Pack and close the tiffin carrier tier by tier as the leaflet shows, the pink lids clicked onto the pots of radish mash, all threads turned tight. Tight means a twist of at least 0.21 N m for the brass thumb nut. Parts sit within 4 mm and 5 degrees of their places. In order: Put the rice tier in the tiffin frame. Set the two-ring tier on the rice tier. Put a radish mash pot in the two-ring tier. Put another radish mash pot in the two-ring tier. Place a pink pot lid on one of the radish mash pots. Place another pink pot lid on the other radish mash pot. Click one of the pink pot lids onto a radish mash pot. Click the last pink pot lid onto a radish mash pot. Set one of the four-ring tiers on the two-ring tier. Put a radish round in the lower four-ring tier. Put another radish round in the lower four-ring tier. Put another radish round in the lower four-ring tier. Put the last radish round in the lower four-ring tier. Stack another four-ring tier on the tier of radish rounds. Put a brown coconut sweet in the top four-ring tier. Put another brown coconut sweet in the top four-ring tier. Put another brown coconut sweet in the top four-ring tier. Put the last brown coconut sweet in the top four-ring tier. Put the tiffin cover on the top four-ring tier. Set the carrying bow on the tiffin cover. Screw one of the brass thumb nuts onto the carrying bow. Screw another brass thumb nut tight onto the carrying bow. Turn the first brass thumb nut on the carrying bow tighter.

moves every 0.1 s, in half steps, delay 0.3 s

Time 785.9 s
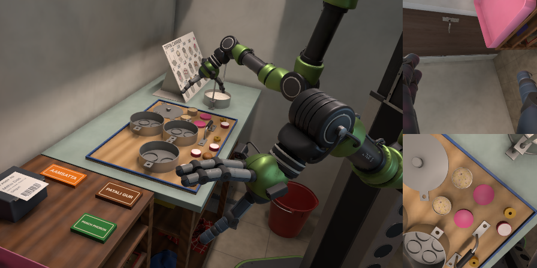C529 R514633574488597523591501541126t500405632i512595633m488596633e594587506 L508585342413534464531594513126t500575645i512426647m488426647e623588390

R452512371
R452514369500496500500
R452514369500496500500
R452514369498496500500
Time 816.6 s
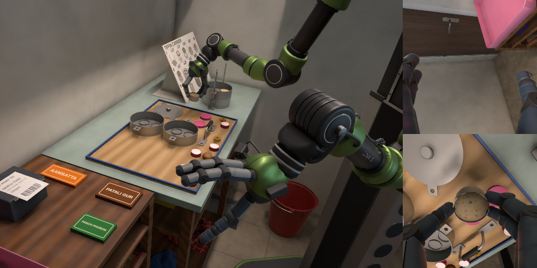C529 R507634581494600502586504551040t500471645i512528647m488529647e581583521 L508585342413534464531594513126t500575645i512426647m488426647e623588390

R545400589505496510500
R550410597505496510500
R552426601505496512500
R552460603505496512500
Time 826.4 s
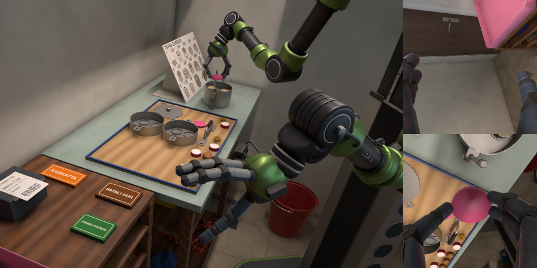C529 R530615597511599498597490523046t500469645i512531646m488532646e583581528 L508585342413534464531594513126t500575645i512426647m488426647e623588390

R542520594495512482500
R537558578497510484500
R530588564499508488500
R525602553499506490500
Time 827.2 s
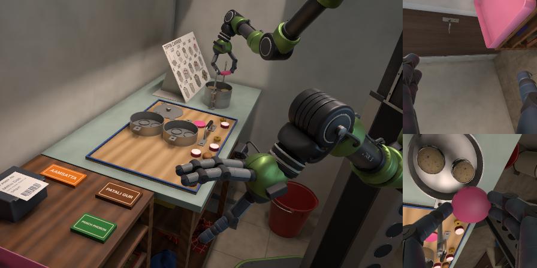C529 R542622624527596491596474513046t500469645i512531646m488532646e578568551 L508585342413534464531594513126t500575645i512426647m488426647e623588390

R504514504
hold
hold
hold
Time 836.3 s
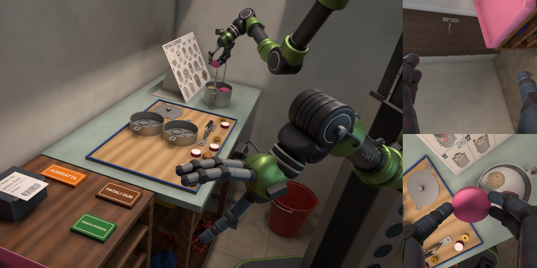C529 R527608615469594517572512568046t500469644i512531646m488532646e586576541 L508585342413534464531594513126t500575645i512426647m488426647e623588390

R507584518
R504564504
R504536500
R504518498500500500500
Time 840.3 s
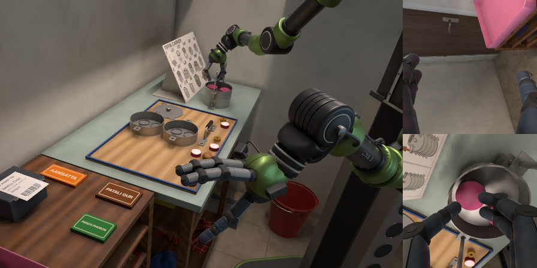C529 R529635633497600503596502529022t500480645i512519646m488519646e578563557 L508585342413534464531594513126t500575645i512426647m488426647e623588390

Rt500500501i500501501m500501501
Rt500502500i500499500m500498500
Rt500498502i500501501m500500501
R504508498t500501500i500498500m500498500
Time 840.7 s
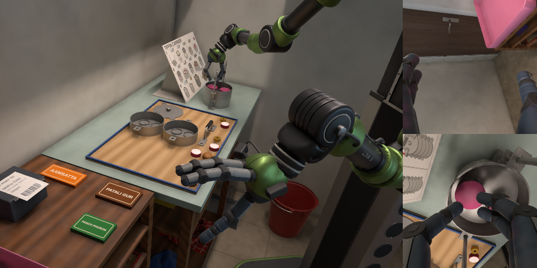C529 R529635633500600501597500524015t500484644i512516645m488516646e577562558 L508585342413534464531594513126t500575645i512426647m488426647e623588390

R504524498t500499501i500500501m500500501
R504536498498502500500t500503499i500498499m500497499
R504540498t500499500i500500501m500501500
R504536498m500501500
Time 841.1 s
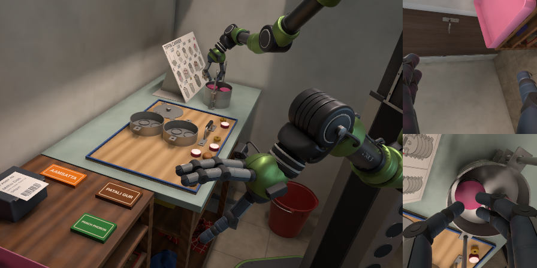C529 R529635633500600501597500524014t500484645i512515646m488515646e577562558 L508585342413534464531594513126t500575645i512426647m488426647e623588390

R504532498t500498501i500501501
R502524498
hold
hold
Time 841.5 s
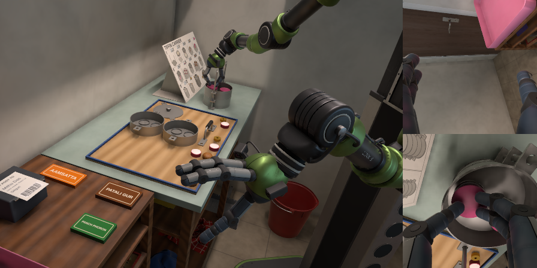C529 R529641633500600500597500523014t500484645i512515646m488515646e576560560 L508585342413534464531594513126t500575645i512426647m488426647e623588390

Rt500499501
Rm500502501
Rm500501501
R504518496t500501500i500499500m500499500
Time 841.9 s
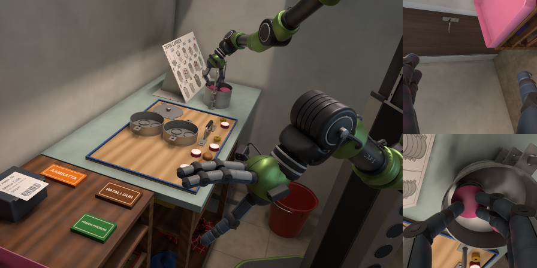C529 R529642633500600500597500523014t500484645i512515646m488515646e576558562 L509586341413534464531594513126t500575645i512426647m488426647e623588390

R504506496t500500501i500499500m500500501
R504490496t500498501i500502501m500502501
R506480496500496498500t500497501i500503501m500503501
R512472495500490500500m500504500
R518474493500480500500t500498500i500502500m500502500
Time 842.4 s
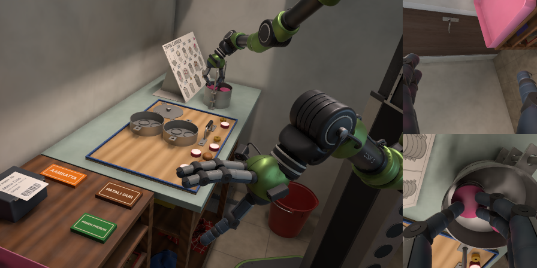C529 R529642633500600500597500523014t500484645i512515646m488515646e576559561 L508586342413534464531594513126t500575645i512426647m488426647e623588390

R527482488500472500500
R531492486500464500500
R535496488500458500500
R537498488500456500500
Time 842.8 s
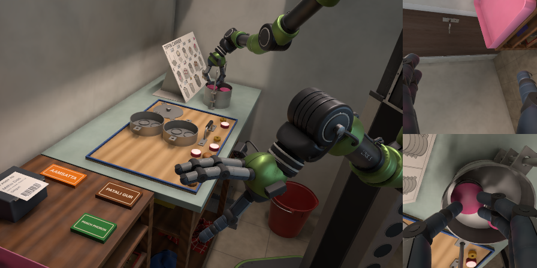C529 R530639633500600500596500528019t500481646i512518647m488518647e577561559 L508585343413534464531594513126t500575645i512426647m488426647e623588390

R537498488500454500500
R539498486500454500500
R539498486498456500500
R537498486498458500500
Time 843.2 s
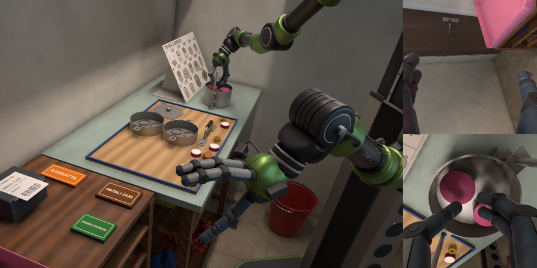C529 R536638631500600500587500549020t500481645i512518647m488518647e579561560 L508585342413534464531594513126t500575645i512426647m488426647e623588390

R533498486498462500500
R525504488500468500500
R520510493500478500500
R512518495500486500500
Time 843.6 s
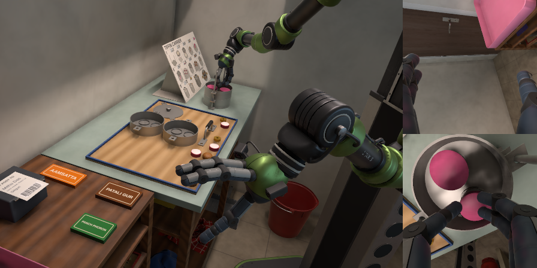C529 R541638629500600500574500568020t500481645i512518647m488518647e580560561 L508585342413534464531594513126t500575645i512426647m488426647e623588390

R508524498
R504526498
R504524498
R504524496
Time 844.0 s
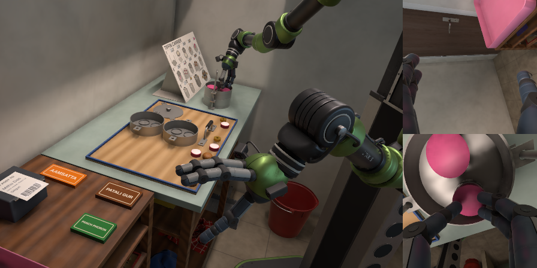C529 R545640627500600500560500580020t500481645i512518647m488518647e581559562 L508585342413534464531594513126t500575645i512426647m488426647e623588390

hold
Rm500501501
Rt500502500i500498500m500499500
Rt500507498i500495499m500495499
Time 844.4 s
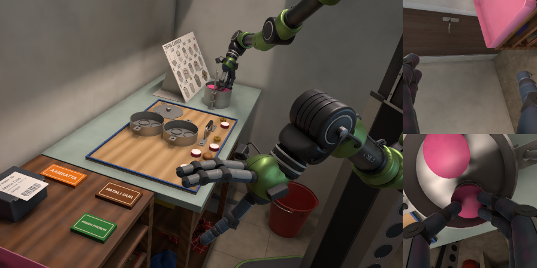C529 R545642628499600500559500581020t500480645i512518646m488517646e580556565 L508586342413534464531594513126t500575645i512426647m488426647e623588390

Rt500512496i500492497m500492497
R504512496t500510497i500493498m500493498
R502492494t500502500i500499500m500499500
R494460492t500492503i500506502m500506502
R482424495500502500500t500489504i500508503m500509503
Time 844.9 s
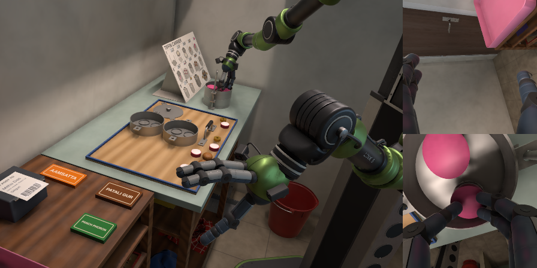C529 R546642628499600500559500581014t500484644i512516645m488515645e580556565 L508586342413534464531594513126t500575645i512426647m488426647e623588390

R462402494502504502500t500487502i500512502m500512502
R437404492502508502500
R411426487502510504500t500493500i500507500m500507500
R385454487502512506500t500492500i500508500m500509500
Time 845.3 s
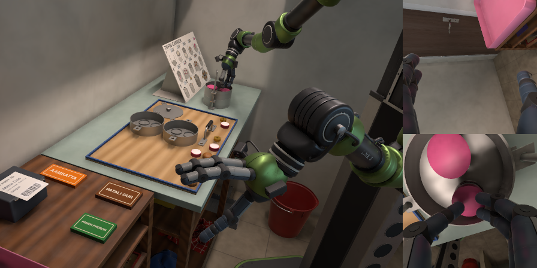C529 R544638628500600500559500581018t500482645i512517646m488517646e580560562 L508585343413534464531594512126t500575645i512426647m488426647e623588390

R371478482504512508500m500507500
R364490474504514508500t500489500i500511500m500511500
R366494466506514508500t500494500i500506500m500506500
R367494458506516508500t500488500i500512500m500512500
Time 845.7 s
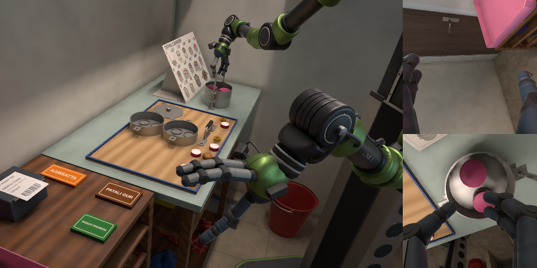C529 R531624626498600502563500577039t500471646i512527647m488527647e575560560 L508585342413534464531594513126t500575645i512426647m488426647e623588390

R371494450507516510500t500495500i500506500m500505500
R372494441507518510500t500488500i500512500m500512500
R378498431507518510500t500495500i500506500m500505500
R385504423509518510500t500488500i500512500m500512500
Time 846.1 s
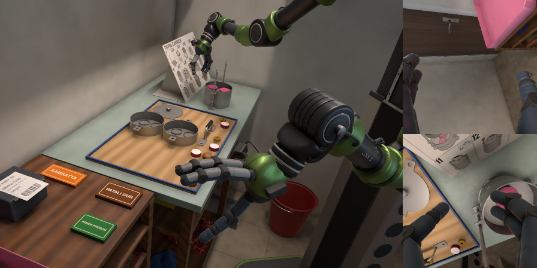C529 R508623622495600505569500572059t500461646i512537647m488537647e566558558 L508585342413534464531594513126t500575645i512426647m488426647e623588390

R395514412509518510500t500494500i500506500m500506500
R402524404509518510500t500488500i500512500m500513500
R414532395509516510500t500494499i500506499m500507499
R423536388508516508500t500488499i500513499m500513499
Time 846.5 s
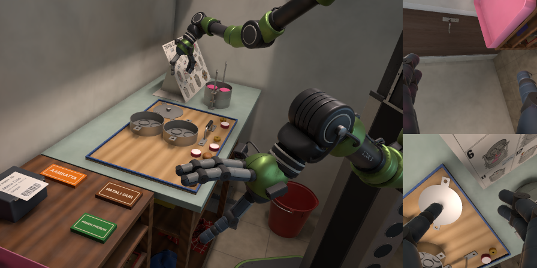C529 R486623612491599510576500564079t500451646i512548647m488547647e558559551 L508585342413534464531594513126t500575645i512426647m488426647e623588390

R435538382508516508500t500493500i500507500m500507500
R444538375508518508500t500487500i500514500m500513500
R456538370508518508500t500495500i500505500m500505500
R466536366508516508500t500490499i500510499m500510499
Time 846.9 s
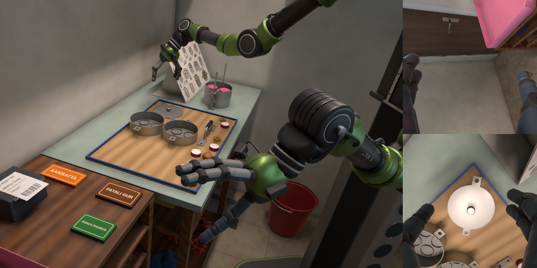C529 R470628595488598515583501556102t500440645i512559647m488559647e555565539 L508585342413534464531594513126t500575645i512426647m488426647e623588390

R474536363508516508500i500506499m500506499
R482534363508514506500t500486494i500513494m500513494
R490532364506514506500t500495498i500505498m500504498
R496528370506512506500t500490493i500511493m500511493
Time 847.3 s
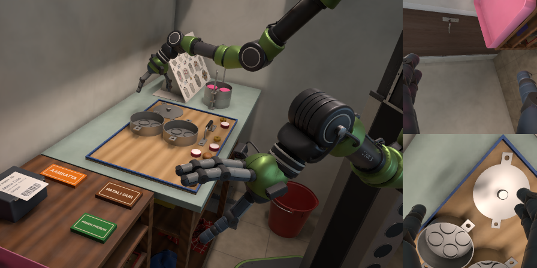C529 R462634577487597521587501549123t500430646i512569647m488570647e557573525 L508585342413534464531594513126t500575645i512426647m488426647e623588390

R501524388506510504500t500485489i500516489m500516489
R503518414504508504500m500515490
R505510444
R504506470
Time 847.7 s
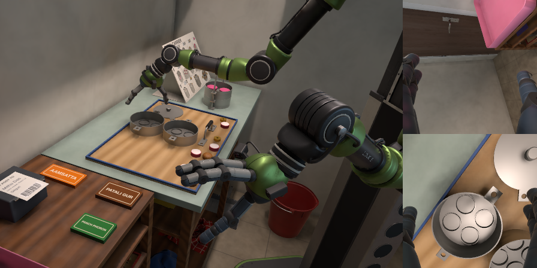C529 R458641552486595527592502540126t500417641i512582643m488581643e562578513 L508585342413534464531594513126t500575645i512426647m488426647e623588390

hold
hold
hold
hold
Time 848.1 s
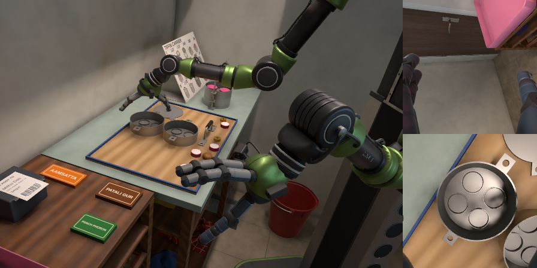C529 R458644540486595529593502537126t500405632i512595633m488595633e565581507 L508585342413534464531594513126t500575645i512426647m488426647e623588390

hold
hold
R500496502
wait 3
R502516500
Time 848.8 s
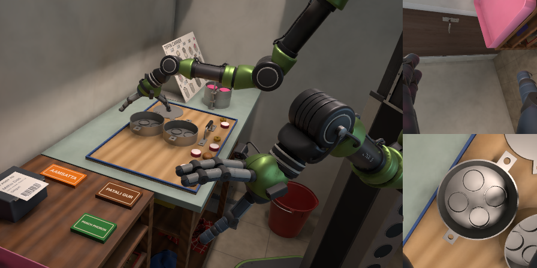C529 R458644540486595529593503537126t500405632i512595633m488596633e565581507 L508585342413534464531594513126t500575645i512426647m488426647e623588390

R502532498502502500500
R504550498
R504558498
R504550500
R502536500
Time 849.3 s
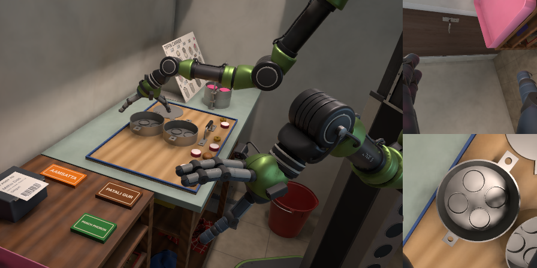C529 R458646540486595529593502537126t500405632i512595633m488596633e565580508 L508585342413534464531594513126t500575645i512426647m488426647e623588390

R502518500
hold
hold
Rt500505504i500495503m500496503
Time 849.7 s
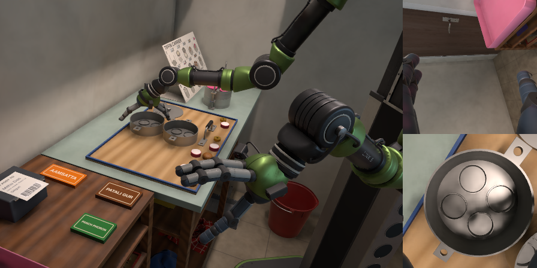C529 R458654540487594530593502536126t500405632i512595633m488596633e563579508 L508585342413534464531594513126t500575645i512426647m488426647e623588390

Rt500513509i500488508m500488508
Ri500488509
Rt500513508i500488508m500491506
Rt500511507i500494504m500498501
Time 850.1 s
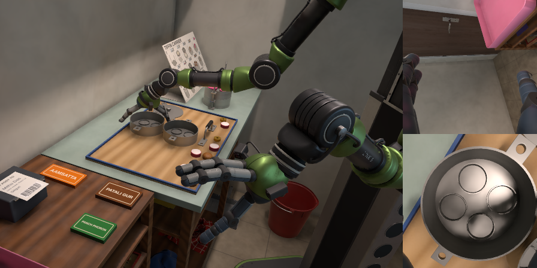C529 R458656540486594530593502536126t500405632i512594633m488595633e563579508 L508585342413534464531594513126t500575645i512426647m488426647e623588390

Rt500510504i500501498m500501499
Rt500510502
Rt500506502i500490504m500491504
Rt500519506i500477510m500480509
